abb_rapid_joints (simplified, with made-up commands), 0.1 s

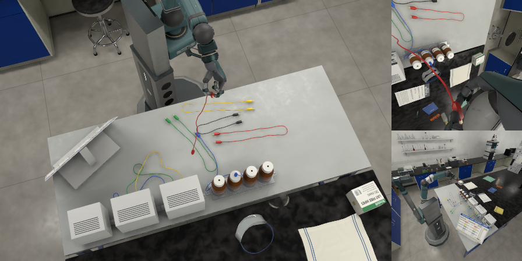R joints 103 8 78 43 -113, -118 -592 580, -72 -61 -33, 66 -43 -62, 2, tips 18 35 106, 20 58 107, 6 45 63. Torso joints 661. Base. Camera -547 -1206 1943, 20 36 -91, 83 -55 -3
MoveAbsJ [103.3,8.4,78.4,43.1,-112.6], v10, fine, tool0;
g_MoveTo 2.0;
Set_thumb [18.2,34.8,106.0];
Set_index [19.6,58.5,107.3];
Set_middle [6.0,45.2,62.5];
Set_torso [661.4];
Set_base [0.0,0.0,0.0];

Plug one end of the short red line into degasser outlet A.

MoveAbsJ [103.1,8.3,78.5,43.1,-112.6], v300, fine, tool0;
g_MoveTo 0.2;
Set_thumb [19.7,44.1,101.8];
Set_index [20.5,49.6,102.5];
Set_middle [6.0,45.1,62.6];
Set_base [-46.7,0.0,0.1];
